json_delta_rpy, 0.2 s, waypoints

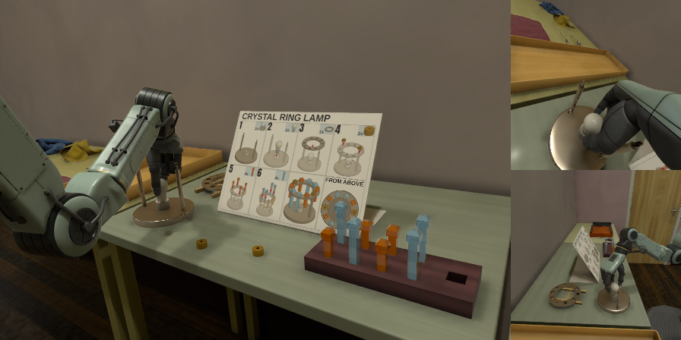R 506 395 87, -14 9 -99, 61 79 -1, 30, tips 19 22 149, 20 90 150, 8 52 89, -14 48 79. Base. Camera 155 -530 397, 56 77 -29, 79 -61 -9

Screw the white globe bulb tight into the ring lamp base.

{"arm": {"position": {"x": -0.6, "y": 0.7, "z": 0.7}, "rotation": {"roll": -3.3, "pitch": -5.0, "yaw": 0.1}, "grip": 0.27, "thumb": {"thumb_x": -0.2, "thumb_y": 0.2, "thumb_z": 0.0}, "index": {"index_x": 0.0, "index_y": 0.8, "index_z": 0.0}, "middle": {"middle_x": 0.0, "middle_y": 0.0, "middle_z": 0.1}, "ring": {"ring_x": 0.0, "ring_y": -0.1, "ring_z": 1.0}}}
